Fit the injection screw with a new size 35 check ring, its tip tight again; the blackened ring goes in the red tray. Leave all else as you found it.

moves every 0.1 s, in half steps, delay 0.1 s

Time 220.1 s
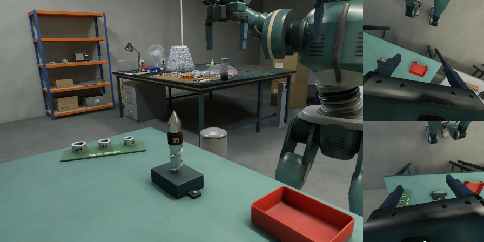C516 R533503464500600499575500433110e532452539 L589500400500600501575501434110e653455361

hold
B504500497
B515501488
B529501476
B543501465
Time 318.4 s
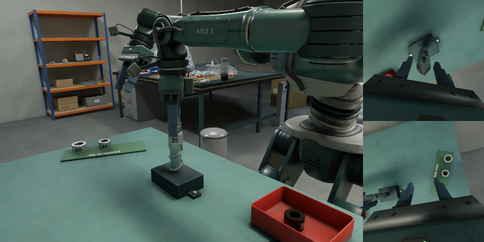C516 R455528438460587470439500579052e498483527 L494547395500600500507500600054e551495345

L502456500
L502432498
L507416497
L525416489e516452481
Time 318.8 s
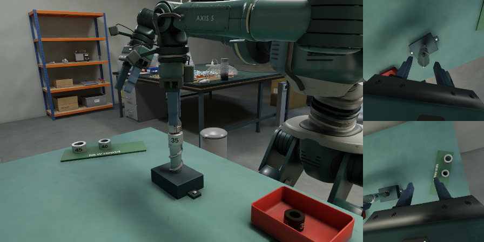C516 R455528438460587470439500579052e498483527 L494539394500600500507500600054e551491345

L550428478
L572452469
L584472463498500500500e551478436
L584484461e559472435
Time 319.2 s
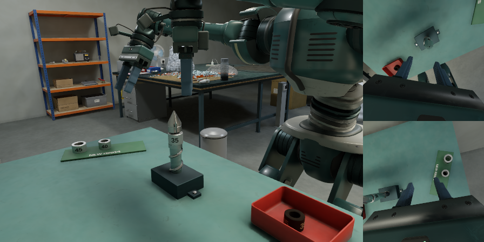C516 R455528438460587470439500579052e498483527 L504523390500600500507500600054e556483338

L580488464500500500500e558478443
L563492473
L543494481
L523500491
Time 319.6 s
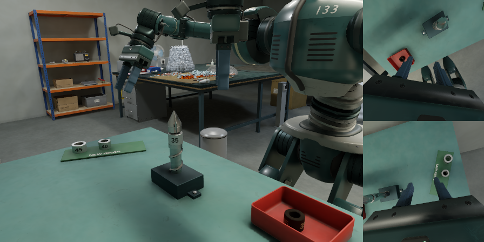C516 R455528438460587470439500579052e498483527 L520520383499600500507500600054e568479326

hold
hold
hold
L500500500
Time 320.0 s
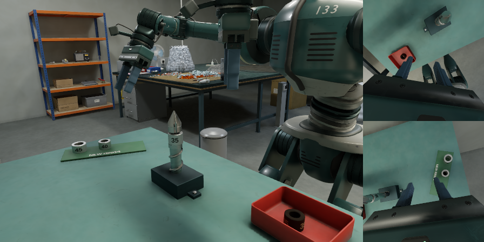C516 R455528438460587470439500580052e498483527 L523520382500600500507500600054e570479324

hold
hold
hold
hold
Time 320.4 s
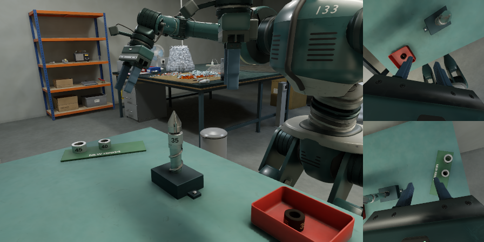C516 R455528438460587470439500579052e498483527 L523520382500600500507500600054e570479324

hold
hold
hold
hold
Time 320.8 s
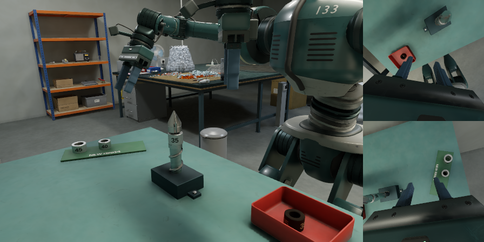C516 R455528438460587470439500579052e498483527 L523520382500600500507500600054e570479324

done
